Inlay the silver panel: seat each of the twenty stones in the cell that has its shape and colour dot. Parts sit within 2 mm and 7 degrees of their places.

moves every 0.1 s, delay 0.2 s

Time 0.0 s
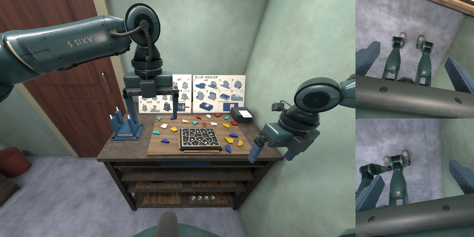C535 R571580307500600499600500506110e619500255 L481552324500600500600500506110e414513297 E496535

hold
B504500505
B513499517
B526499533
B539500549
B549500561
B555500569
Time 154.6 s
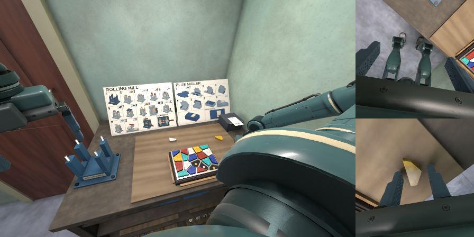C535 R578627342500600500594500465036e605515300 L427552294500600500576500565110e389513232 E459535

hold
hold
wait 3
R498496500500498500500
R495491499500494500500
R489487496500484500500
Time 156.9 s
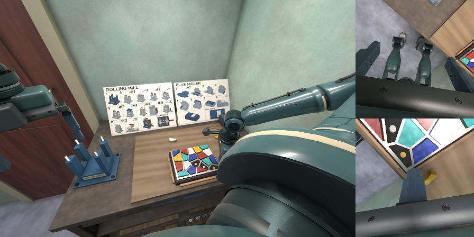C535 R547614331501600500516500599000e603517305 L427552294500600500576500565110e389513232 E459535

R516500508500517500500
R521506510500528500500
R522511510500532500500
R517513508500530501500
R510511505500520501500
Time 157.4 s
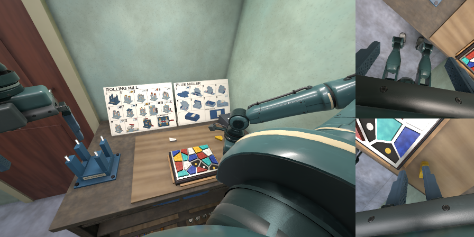C535 R555615335501600499548500588026e604514302 L427552294500600500576500565110e389513232 E459535

R504508502500510500500
R502504501
hold
R500500500500500500500
hold
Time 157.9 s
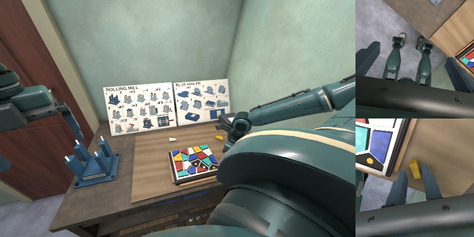C535 R558619336500600499564501577026e603515302 L427552294500600500576500565110e389513232 E459535

hold
R500505500
R500510500
R500512500
R500511500
R500509500
R500506500
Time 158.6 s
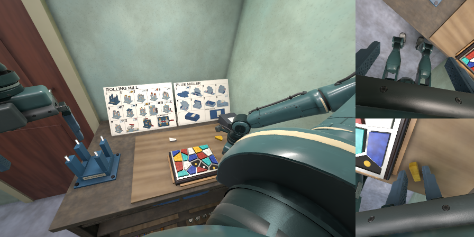C535 R558623336500600499564501577026e603517305 L427552294500600500576500565110e389513232 E459535

hold
hold
hold
R500500500500500500474
hold
hold
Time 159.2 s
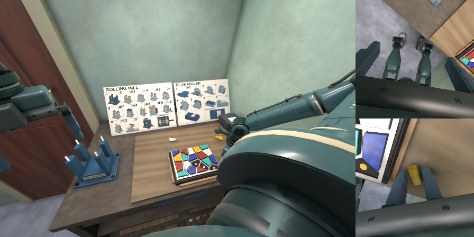C535 R558625336500600499564501577026e603518306 L427552294500600500576500565110e389513232 E459535

hold
hold
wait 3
R500497500501500500500
R500494501501499499500
R501492503504495497500
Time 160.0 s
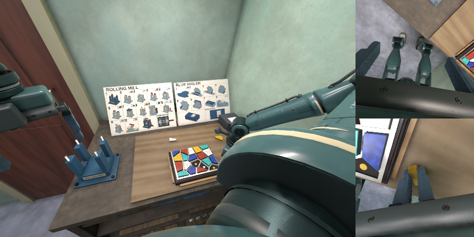C535 R558625336500600500564500577011e603518306 L427552294500600500576500565110e389513232 E459535

R502494506507490495500
R506496510512482492500
R508497514518475490500e500497497
R509498515522472491500e503498492
R508498516524471492500e506501489
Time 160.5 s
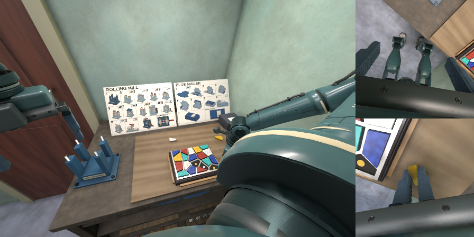C535 R559622339508599514547484587011e603515304 L427552294500600500576500565110e389513232 E459535

R508500517524471495500e507502487
R507501516522473497500e509504485
R506502513519477499500
R504503509515482500500
R503505506509488500500
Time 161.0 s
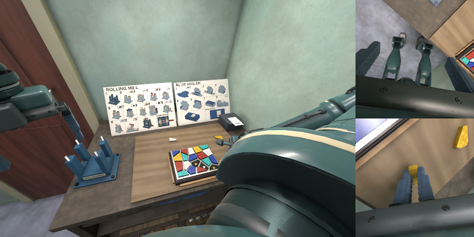C535 R564622348498582557498443582011e607517298 L427552294500600500576500565110e389513232 E459535

R501507503504494500500
R500506502502498500500
hold
R500501500
R500500500
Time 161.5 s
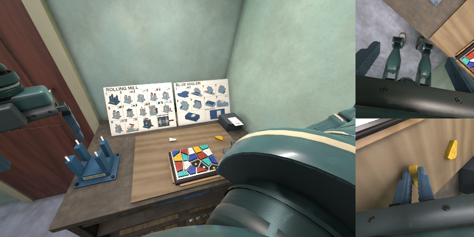C535 R564625350491577564489436576011e608521296 L427552294500600500576500565110e389513232 E459535

hold
R500500500500500500510
hold
hold
hold
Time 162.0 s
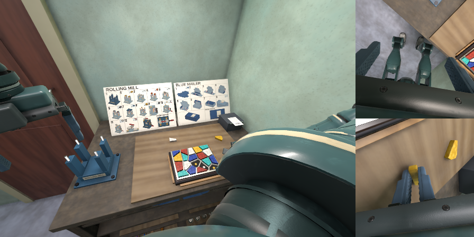C535 R564625350491577564489436576021e608521296 L427552294500600500576500565110e389513232 E459535

R500499500
R501498498
R501496495
R501495492
R501494491
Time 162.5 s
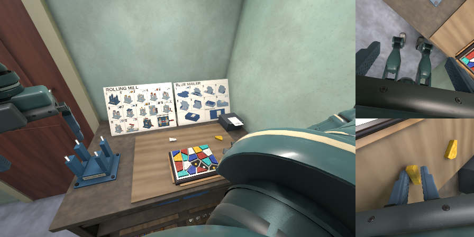C535 R565624348491577564489436576021e609520295 L427552294500600500576500565110e389513232 E459535

R502493491
R501491492
R501488494
R501489496
R500494498
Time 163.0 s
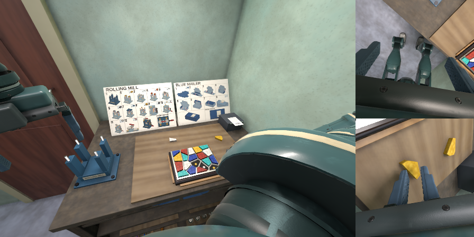C535 R565619344491577564489436576021e609516290 L427552294500600500576500565110e389513232 E459535

hold
hold
hold
R500499500500499500520
R500498500498498500500
R501498502494496499500
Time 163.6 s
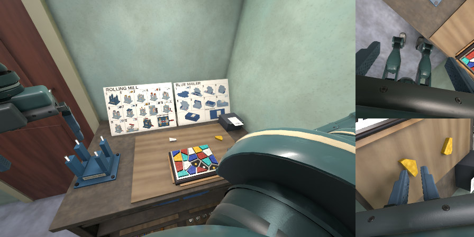C535 R565618344490577563489436576023e608514289 L427552294500600500576500565110e389513232 E459535

R501500503489493497500
R501503504486490496500
R500504504484489496500
R500504504484488495500
R500504504484488495500
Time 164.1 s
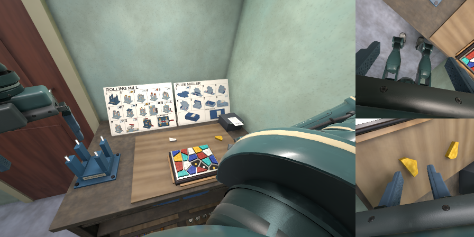C535 R566619345487588546475453584041e600503298 L427552294500600500576500565110e389513232 E459535

R500504504485489494500
R500505504485489493500
R500505503485489493500
R500506503486489493500
R500506503487489492500
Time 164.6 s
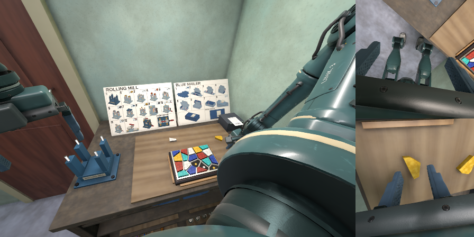C535 R566621347491598517454481587041e574494320 L427552294500600500576500565110e389513232 E459535

R500507502489491493500
R500506501492494495500
R500505500
R501502500499499499500
R501501500
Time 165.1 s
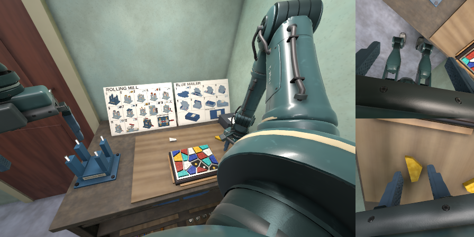C535 R566624348500600499442500581041e555497331 L427552294500600500576500565110e389513232 E459535

hold
hold
R500503500500502500500
R499506501500504500500
R499507501500504500500
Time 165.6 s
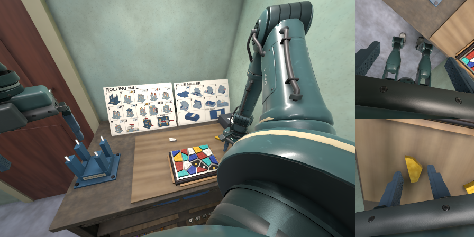C535 R566624348500600499441501581041e554497331 L427552294500600500576500565110e389513232 E459535

R499506501
hold
hold
hold
R500500500500500500460
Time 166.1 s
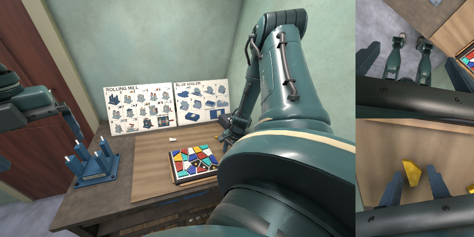C535 R566627349500600499445501584041e555499333 L427552294500600500576500565110e389513232 E459535

hold
hold
hold
hold
hold
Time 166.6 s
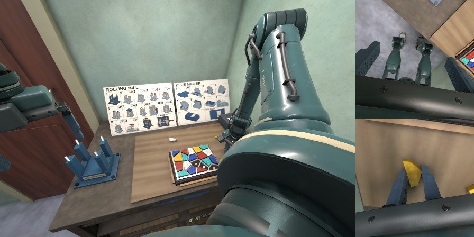C535 R566627349500600499445501584024e555499333 L427552294500600500576500565110e389513232 E459535

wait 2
R500491500
R500481500
R500468500
R500461499e495470475
R499461499e511470469
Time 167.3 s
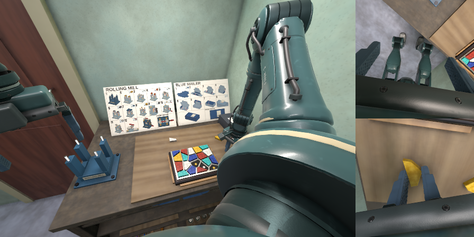C535 R566620349500600499445501584023e552493329 L427552294500600500576500565110e389513232 E459535

R500466499e524476467
R501476500e523485474
R502485501e516492483
R501493501e508496492
hold
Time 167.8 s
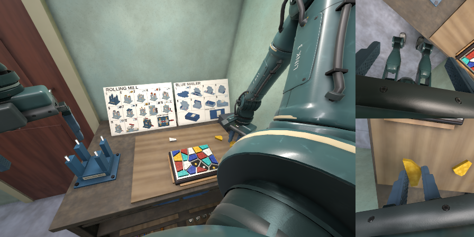C535 R566604349500600499445500584023e560482315 L427552294500600500576500565110e389513232 E459535

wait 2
R499500499
R498501497500501500500
R497501494500502500500e502499497
R495501491500503500500e505498495
R493502488500504500500e506498494
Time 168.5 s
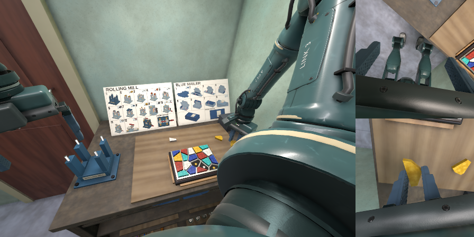C535 R565604348500600499446501584023e561482314 L427552294500600500576500565110e389513232 E459535

R491503485500505500500e505498495
R490503483500505500500e506498494
R489502481500505500500e506497493
R489502481500505500500e507498493
R488502482500505500500e508499493
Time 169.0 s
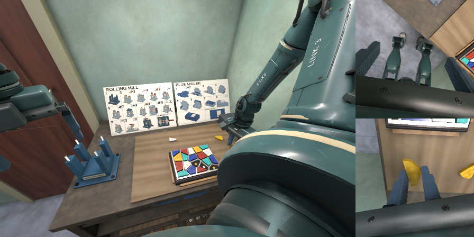C535 R560605340500600499453501588023e564481311 L427552294500600500576500565110e389513232 E459535

R489502483500505500500e511501494
R489502485500505500500e515503494
R489502487500504500500e521506493
R490502488500504500500e530512491
R490501491500504500500e541519489
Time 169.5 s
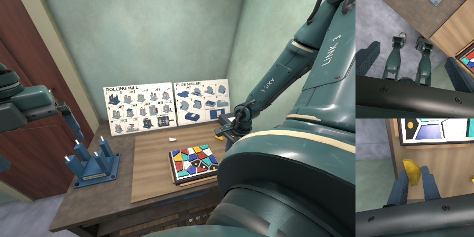C535 R555606332500600500460500592023e570482307 L427552294500600500576500565110e389513232 E459535

R491501495500504500500e545526489
R492501498500503500500e543531491
R492500500500503500500e537532494
R491499502500503500500e531533497
R491499504500504500500e525533499
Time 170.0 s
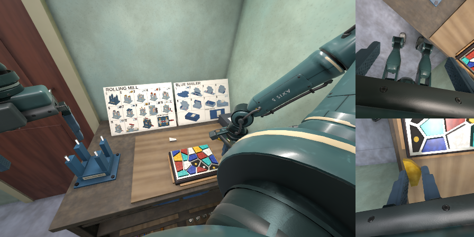C535 R550607329499600500465500594023e591495302 L427552294500600500576500565110e389513232 E459535

R490498507500504499500e520532502
R490497509500504499500e516530505
R490497509500505500500e512527506
R492497509500505500500e508522506
R493496508500504500500e505517505
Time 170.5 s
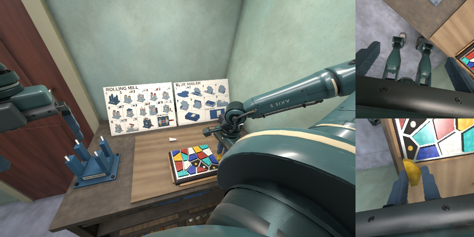C535 R545606332500600500472500596023e601511303 L427552294500600500576500565110e389513232 E459535

R494496506e503512504
R497498503500501500500e502507502
hold
hold
R499501499
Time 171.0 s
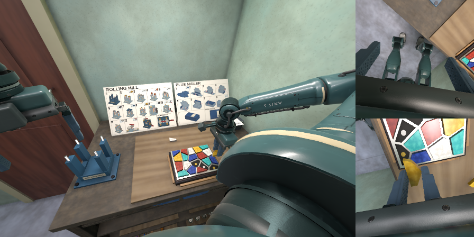C535 R542604335500600500477500597023e603517305 L427552294500600500576500565110e389513232 E459535

R498508494
R496517489
R495523486500499501500
R495524487
R497520491
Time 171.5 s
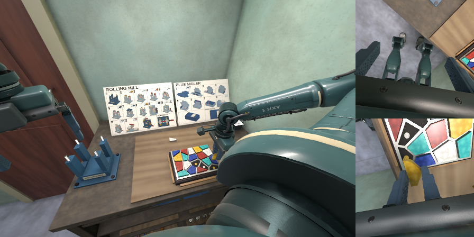C535 R541610331500600500477500597023e602518308 L427552294500600500576500565110e389513232 E459535

R499515496
hold
R500502500
hold
hold
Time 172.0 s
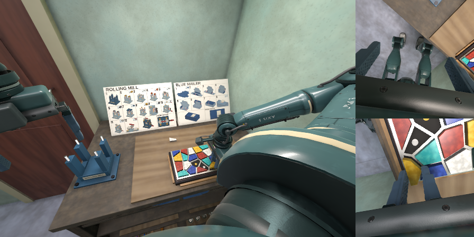C535 R540617329499600500476500597024e601521311 L427552294500600500576500565110e389513232 E459535

R500504500
R500508500
R500508500
R500505500
hold
hold
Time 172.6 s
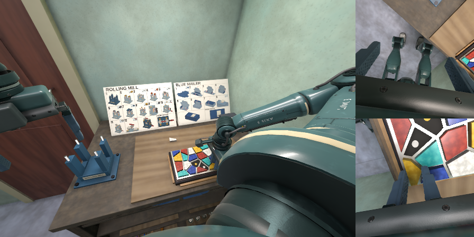C535 R540619329499600500476500597024e601523312 L427552294500600500576500565110e389513232 E459535

hold
R500500501500500500510
R500500501500500500507
hold
hold
R500499500
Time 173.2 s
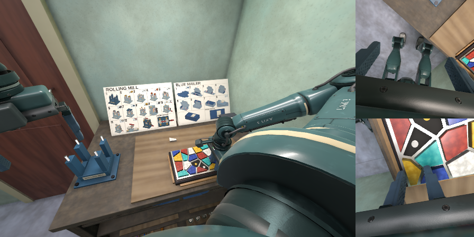C535 R540619329499600500476500597031e601523312 L427552294500600500576500565110e389513232 E459535

R500497500
R500496500
R500497500
hold
hold
hold
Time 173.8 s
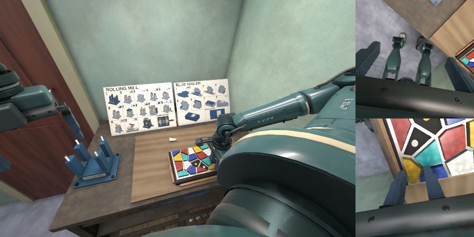C535 R540618329499600500476500597031e601522312 L427552294500600500576500565110e389513232 E459535

R500501500500500500476
hold
R500502500
R500504500
R500510500
R500513500
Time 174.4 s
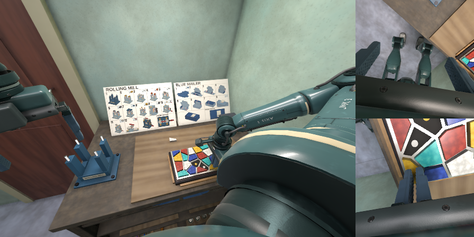C535 R540619329499600500476500597003e601523312 L427552294500600500576500565110e389513232 E459535

R500507499
R500502499
R500501499
hold
hold
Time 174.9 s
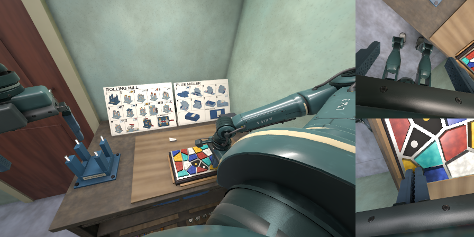C535 R540619329499600500476500597003e601523312 L427552294500600500576500565110e389513232 E459535

hold
R501496501500498500540
R502492504500494500540
R505489512500483500540
R508490520500471500536
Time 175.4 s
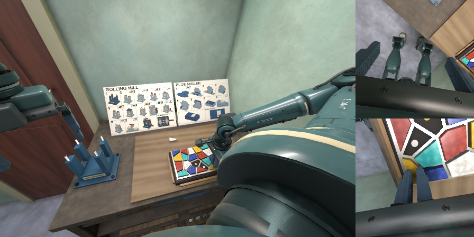C535 R540617330499600500470500595022e601522311 L427552294500600500576500565110e389513232 E459535

R511492525500460500500
R513495527500455500500
R513498528500452500500
R513500529500452500500
R513501529500451500500
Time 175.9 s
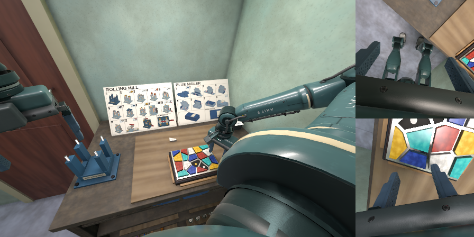C535 R546615344499600500413500550053e601519310 L427552294500600500576500565110e389513232 E459535

R513502529500451500500
R513503529500452500500
R513504528500452500500
R513505528501452500500
R512506528501451500500
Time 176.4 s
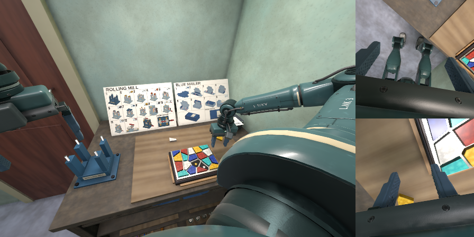C535 R553616359500600499406499466053e600523313 L427552294500600500576500565110e389513232 E459535

R512506528500451500500
R512507528500451500500
R513509528501452500500
R512511527501453500500
R510511522500458500500
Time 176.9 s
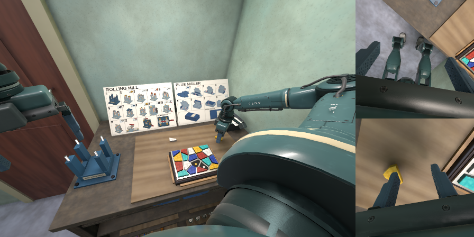C535 R559619372500600500457499410053e599531317 L427552294500600500576500565110e389513232 E459535

R508511517500466500500
R505509510501478500500
R502507505501489500500
hold
hold
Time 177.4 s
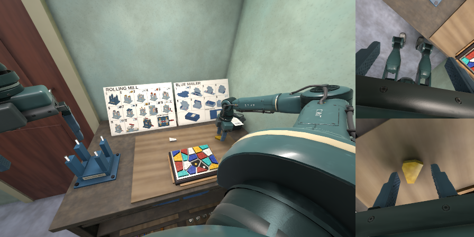C535 R563625380500600500507500400053e597537321 L427552294500600500576500565110e389513232 E459535

R500500500500500500500
hold
hold
R500504500
R500508500
R500507500
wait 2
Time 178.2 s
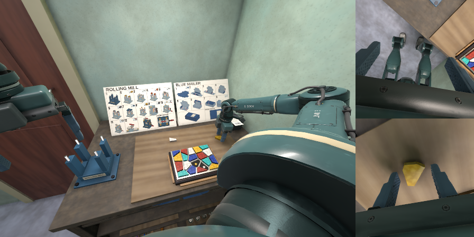C535 R563627380500600500507500400053e596539321 L427552294500600500576500565110e389513232 E459535

R500500500500500500460
R500500500500500500460
R500500500500500500460
R500500500500500500460
R500500500500500500490
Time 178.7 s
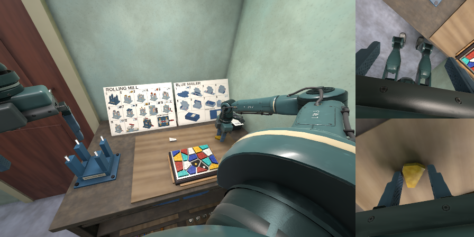C535 R563627380500600500507500400036e596539321 L427552294500600500576500565110e389513232 E459535

R500500500500500500490
R500500500500500500490
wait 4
R496493496500502500500
R491486490500506500500
R482481481500519500500
R475481473500532500500e506487491
R469482467500542500500e505489492
